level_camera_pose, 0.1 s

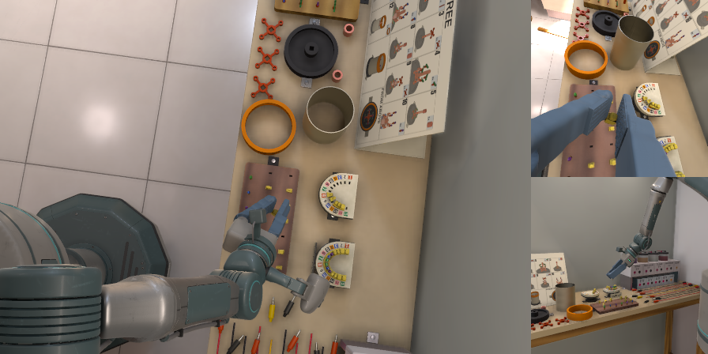R 44 1138 90, 33 72 61, 91 -6 -42, 11. Base. Camera 1301, 1 99 13, 100 -1 0
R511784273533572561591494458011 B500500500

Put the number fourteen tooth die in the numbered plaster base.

R516776273538577551584494446009
